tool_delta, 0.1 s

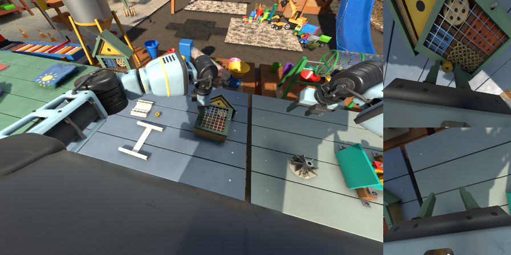R 437 394 347, 12 94 33, 95 -1 -32, 59. L 44 454 397, 0 100 0, 4 0 -100, 34. Base. Head 15 56. Camera 532, 0 83 56, 100 0 0

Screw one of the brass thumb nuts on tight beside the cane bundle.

L500500500500500446500 B500500500 E500500
